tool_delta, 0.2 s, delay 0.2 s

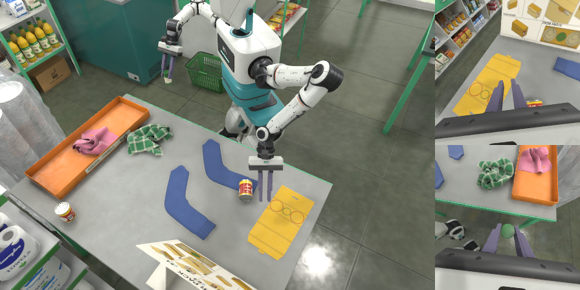R -316 1017 1365, -24 88 -41, -86 0 50, 35. L 147 1070 623, -2 77 -64, -100 -1 3, 21. Base. Camera 1172, -3 76 65, 100 4 0

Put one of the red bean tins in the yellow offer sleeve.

R500500500500500500465 L497505499501499500479
